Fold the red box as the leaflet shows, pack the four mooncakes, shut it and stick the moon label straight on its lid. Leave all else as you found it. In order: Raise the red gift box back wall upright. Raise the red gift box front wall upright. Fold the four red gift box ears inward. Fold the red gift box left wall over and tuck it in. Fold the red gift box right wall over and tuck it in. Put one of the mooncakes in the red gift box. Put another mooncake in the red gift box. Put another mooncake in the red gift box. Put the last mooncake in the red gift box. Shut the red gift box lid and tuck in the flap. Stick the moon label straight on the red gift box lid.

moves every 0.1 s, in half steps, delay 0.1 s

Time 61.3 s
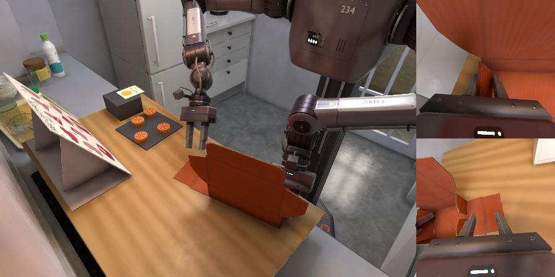C540 R488637398491576436421534551044e486555512 L547650346478581445415512551028e616563342

hold
L508504497499500501495
L508504497501500504500
L507504499501500504495
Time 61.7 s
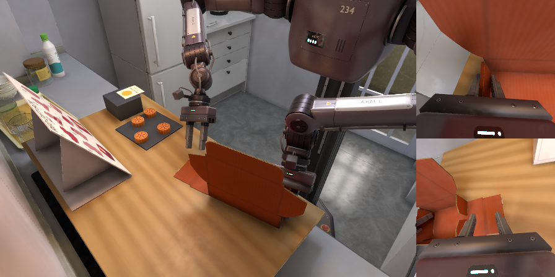C540 R488637398491576436421534551044e486555512 L547650345478581445415512551023e616562342

L506502497500500503500
L504502499500500503495
L504502499499500504500
L506502500499500501495
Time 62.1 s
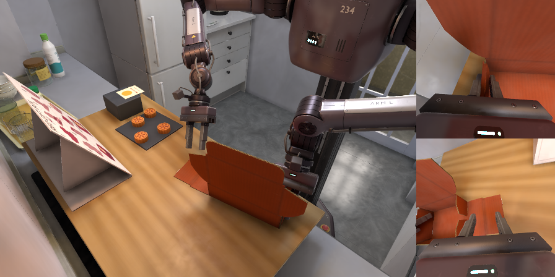C540 R488637398491576436421534551044e486555512 L548650345474581448414506551017e621562341

hold
L504502499496500499496
hold
L504502499497498497497
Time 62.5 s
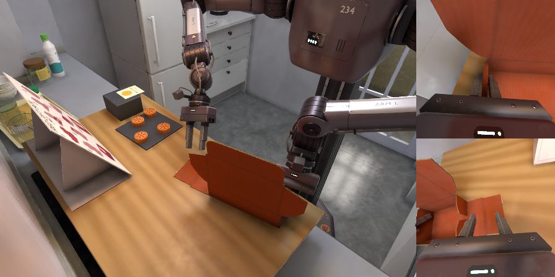C540 R488637398491576436421534551044e486555512 L548650345473581448415505552012e622562341

hold
L503502500496500499497
hold
hold
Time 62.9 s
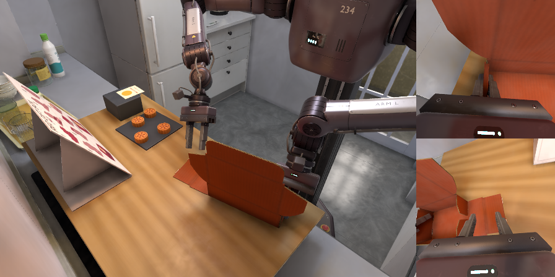C540 R488637398491576436421534551044e486555512 L548650345472581448414504551009e623562340

L504502496496500496497
L506504497
L507514499496498496500e480502506
L507524499
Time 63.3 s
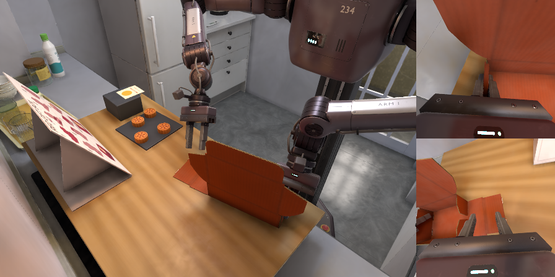C540 R488637398491576436421534551044e486555512 L548650345472581449414503552009e623562340

L508532500
L508540500
L510542501
hold
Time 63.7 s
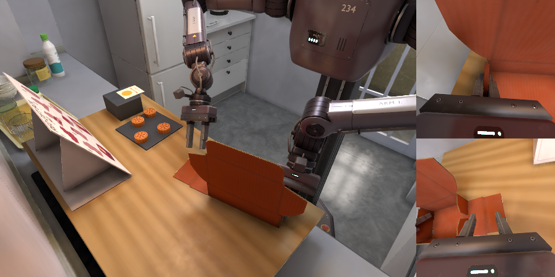C540 R489637398491576436421534551044e486555512 L548650345471581449414502551009e623561340

hold
L510542501
hold
L510540501
hold
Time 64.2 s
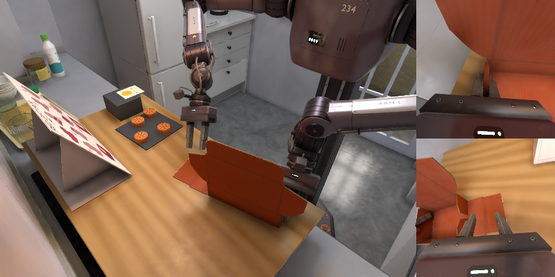C540 R489637398491576436421534551044e486555512 L548650345471581448414502551009e623561340

L507538501
hold
hold
R499500499
hold
hold
L507536501
hold
L507534501
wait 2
L507536501
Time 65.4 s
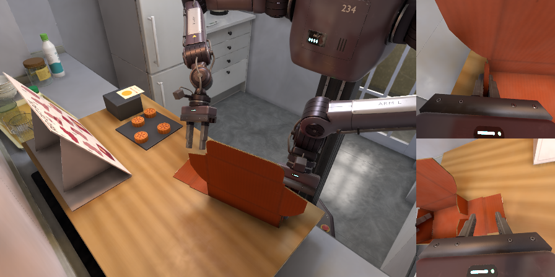C540 R489637398491576436421534551044e486555512 L548650345471581448414502551009e623561340

L507540501
L508542503
L508544503
hold
hold
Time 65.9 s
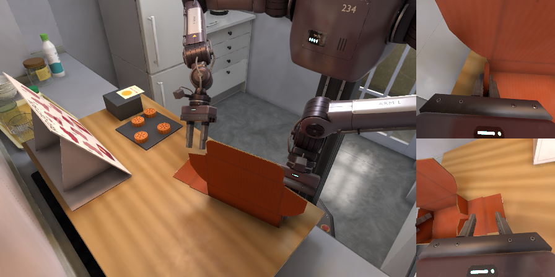C540 R489637398491576436421534551044e486555512 L548650345471581448414502551009e623561340

hold
L507538501
L507534501
L508528500
L507524499
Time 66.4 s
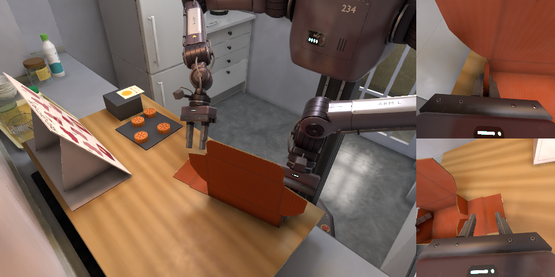C540 R489637398491576436421534551044e486555512 L548650345471581448414502551009e623561340

L507518499
L507514499
L506512497
hold
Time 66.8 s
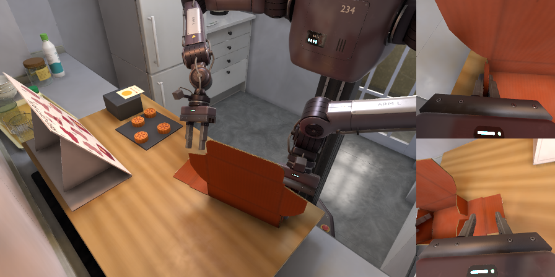C540 R488637398491576436421534551044e486555512 L548650345471581448414502551009e623561340

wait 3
L506516500
L506520500
L506524500
L508526500
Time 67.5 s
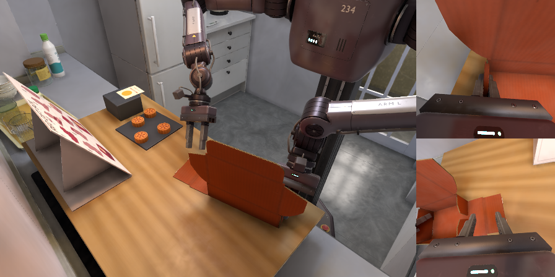C540 R489637398491576436421534551044e486555512 L548650345471581448414502551009e623561340

L508530500
L508534500
L510538501
L510542501
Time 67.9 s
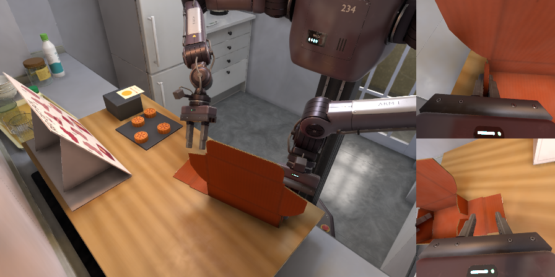C540 R489637398491576436421534551044e486555512 L548650345471581448414502551009e623562340

hold
hold
hold
L508536500
L508528500
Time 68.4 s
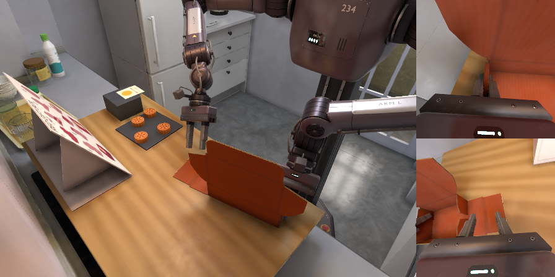C540 R489637398491576436421534551044e486555512 L548650345471581448414502551009e623562340

L507522499
L507516499
L507514499
hold
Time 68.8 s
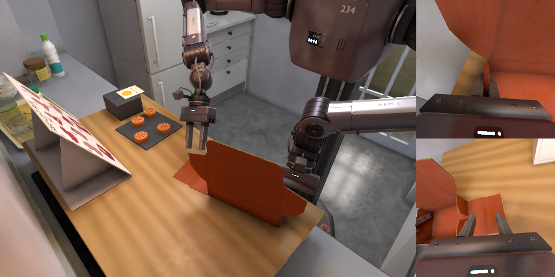C540 R488637398491576436421534551044e486555512 L548650345471581448414502551009e623562340

hold
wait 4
L507524501496500493504
L507534501496500490500
L508538503494500489500
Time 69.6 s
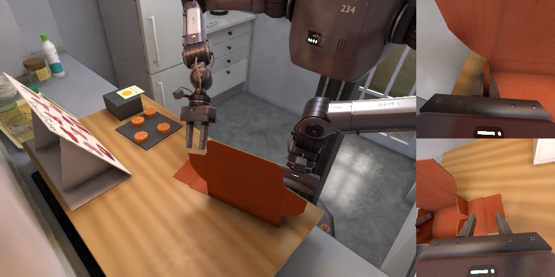C540 R489637398491576436421534551044e486555512 L548650345472581448414503551009e623562341

L508540503494500489500
L508542503
L507536499
hold
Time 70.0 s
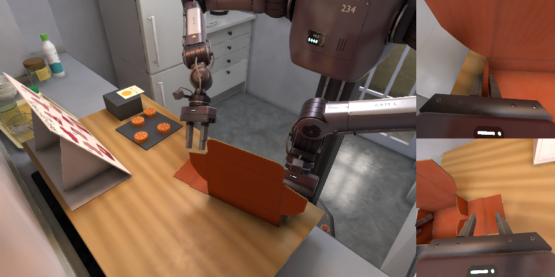C540 R488637398491576436421534551044e486555512 L548652346475583451415506552013e621562341

L506530494
hold
hold
hold
L503508492484496501500
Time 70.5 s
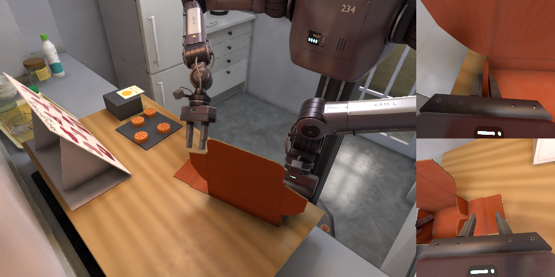C540 R489637398491576436421534551044e486555512 L548652346476584451415506553013e621562341

L501492490483496500500
L499488490482498499500
L501490493484498496500
L504496499487498496500
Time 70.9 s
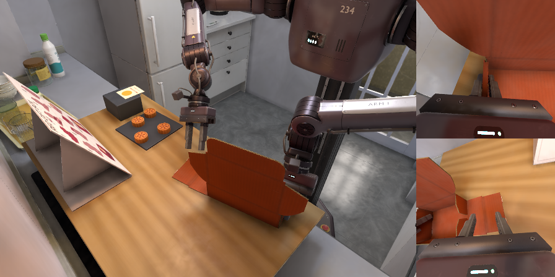C540 R488637397491576436421534551044e486555512 L548651345478583448415510552014e619563342

L506502500
L506512500
L507522499
L508528500
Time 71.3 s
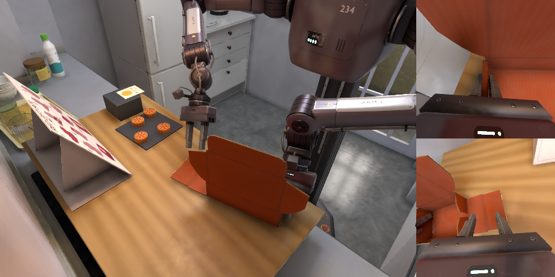C540 R488637398491576436421534551044e486555512 L548650345479581445415513551014e617563342

L508532503494500497500
L508532503
L510532504
hold
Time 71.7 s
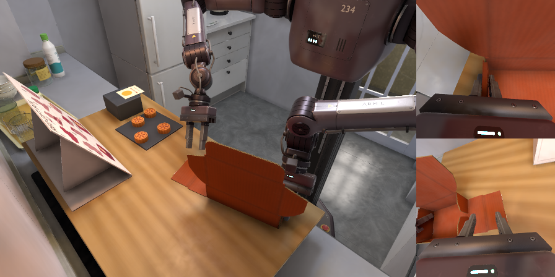C540 R489637398491576436421534551044e486555512 L548651345480582446415512551014e617563342

hold
hold
hold
L508530503492502500518
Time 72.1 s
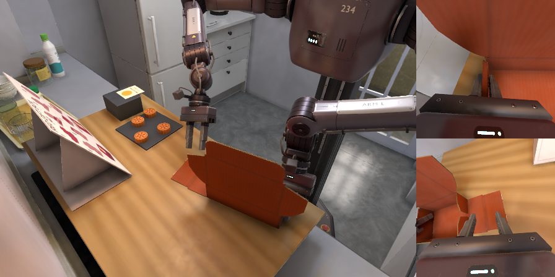C540 R489637398491576436421534551044e486555512 L548652345480582447415512551014e617564342

hold
L508528503490502501500
L507528504
L506528503489500506500
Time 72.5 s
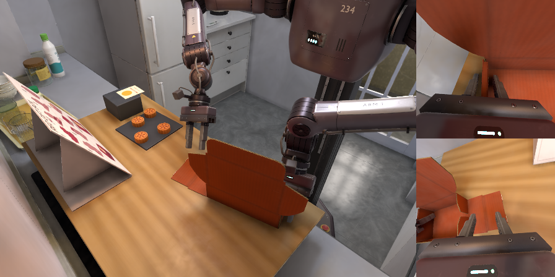C540 R488637398491576436421534551044e486555512 L548652345481583448415512552032e617563342

L506528503490500507500
L506530503490498507500
L506530503
L506530503487500507500
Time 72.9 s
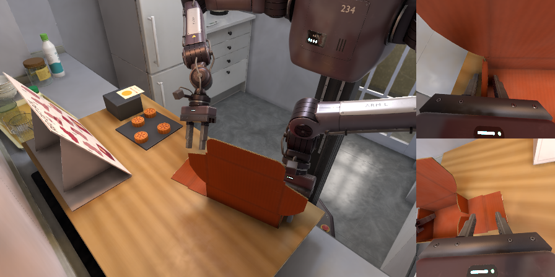C540 R489637398491576436421534551044e486555512 L548653346480584450415510552032e618563342

Le486512506
hold
hold
L506514500486498508500
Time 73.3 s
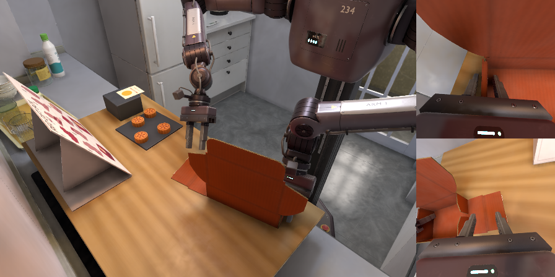C540 R488637398491576436421534551044e486555512 L547653346479584451415509552032e618562342

L503500497489498511500
L497488494492498517500
L494480494496498521500
L496484496499500516500
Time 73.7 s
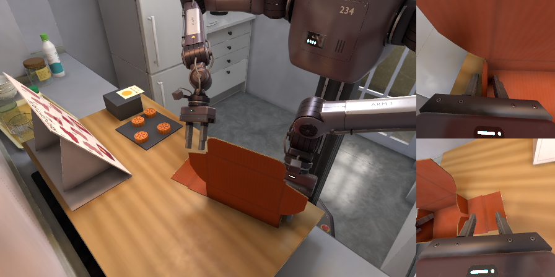C540 R488637398491576436421534551044e486555512 L547651346474583450414504551032e620562341

hold
L503498500497500503500
hold
L501500501499500501468
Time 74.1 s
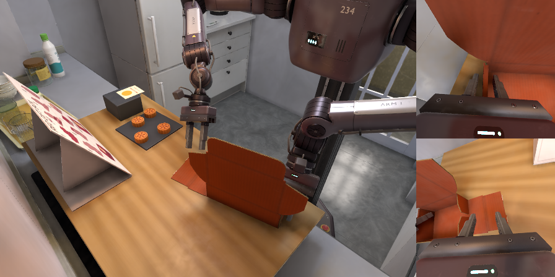C540 R488637398491576436421534551044e486555513 L546650345470581450414500551032e624561340

L501502501500496500500
L503504503500492500500
hold
hold
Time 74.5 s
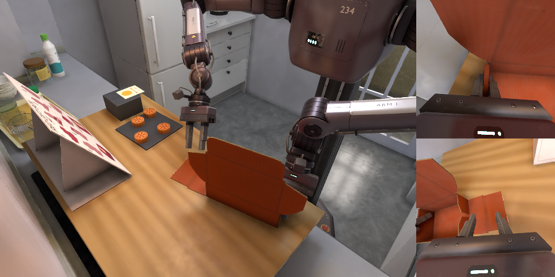C540 R488637398491576436421534551044e486555513 L546650345472581449412500548009e622562341

hold
R470510507506492489500 L503500500501500504500
R436518513514482475500 L504500501504500507500
R419520516520478469500 L504502499506500508500
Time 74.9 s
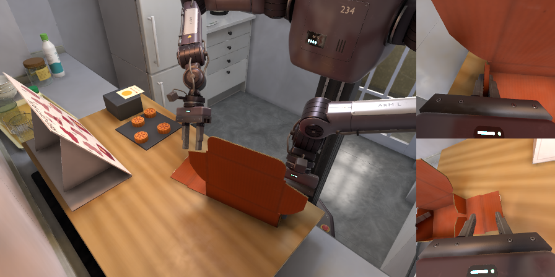C540 R484639399499579438421537549044e486555512 L547650345470581449412498548009e623562340

R418522517520476469500e484488425 L504500499506500511500
R443532511517482480500 L504500499510500516500
R482542499514490500500 L506500497511500520500
R514540492511496508500 L508500500507500516500
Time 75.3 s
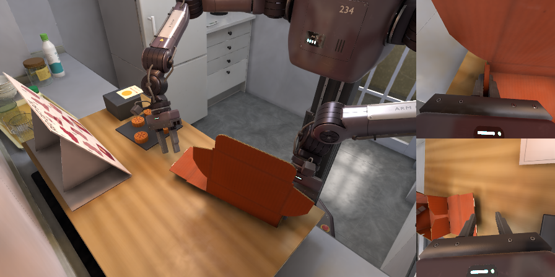C540 R469647401521585452421544543044e484554497 L547650345461580454413484547009e634561339

R530520487 L508500500504500507500
R524506490
R510500496 L500500503
hold
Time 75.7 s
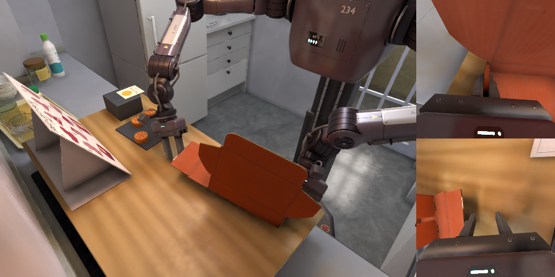C540 R473650399519587454420541544044e484555495 L548650345458579456414481547009e637560339

hold
hold
hold
hold
hold
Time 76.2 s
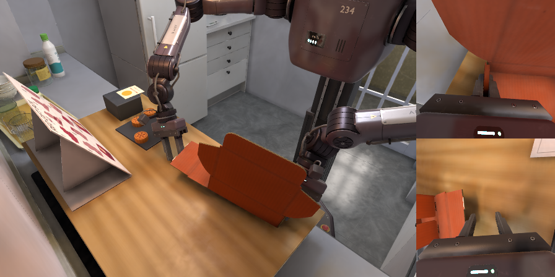C540 R473650399519587454420541544044e484555495 L547650345458579456414481547009e637560339

R501498501
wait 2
R513478496499500496500 L501500501499500496500
R525458489494500492500 L501502501494500492500
R545452477490500484500 L497502503492500483500
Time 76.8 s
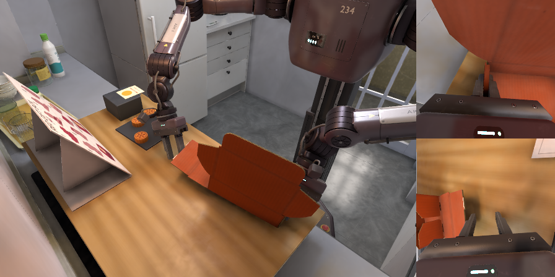C540 R474646398521586453421543544044e484554495 L547650345460580455413484547009e636560339

R562456469490500479500 L496502504489500477500
R566462465494500486500 L496502504490500482500
R565466463497500497500 L499500501494500489500
R568470463501500504500
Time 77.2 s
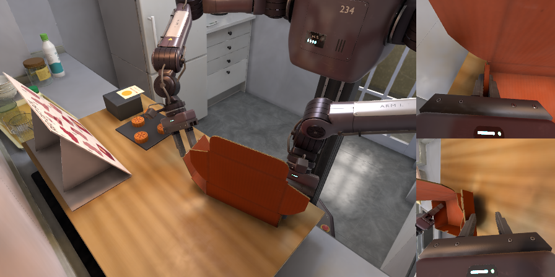C540 R488637390530580448426554541044e484554496 L546650345471581449412500548009e623563340

R568476466504500510500
R564486467506500511500 L503500500500500500500
R554498472504500510500e500490455
R544512476501502507500e503500463
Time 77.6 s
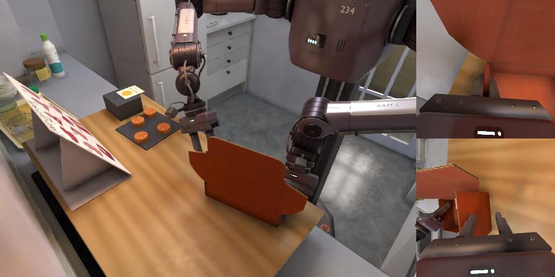C540 R501634383523584451422546543044e484552489 L547650345472581448412500548009e623562341

R538524482496502504500
R528534489493504504500
R516536490490506507500
R507532479477512517500
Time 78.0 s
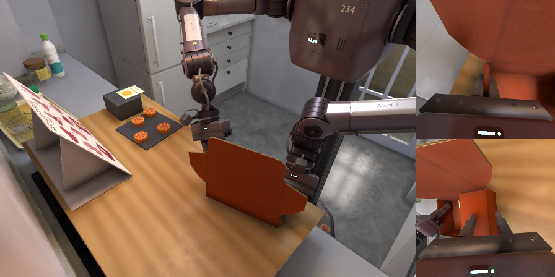C540 R507639380519583448422545543044e484554487 L547650345472581448412500548009e623562341

R499524465469518528500
R492526466484514538500
R489530472507506544500
R489536472520502545500
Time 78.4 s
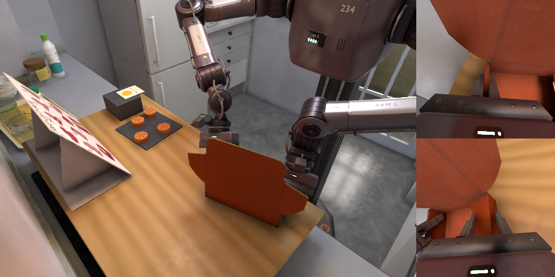C540 R506645373492578438416528546044e485561481 L547650345473581448412501547009e622563341

R489536475525500545500e527498394
R489524486525500545500e531494401
R487510499521500541500
R490504504513500524500
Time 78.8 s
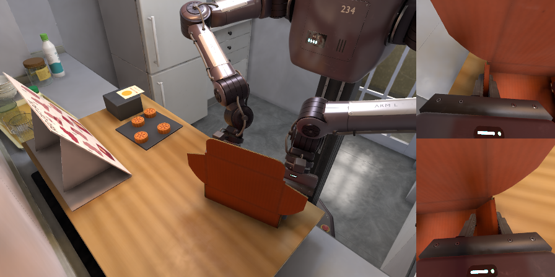C540 R504650369468581451412494548044e490560465 L546650345472581448412500547009e622563341

hold
R499500504501502501500
hold
hold
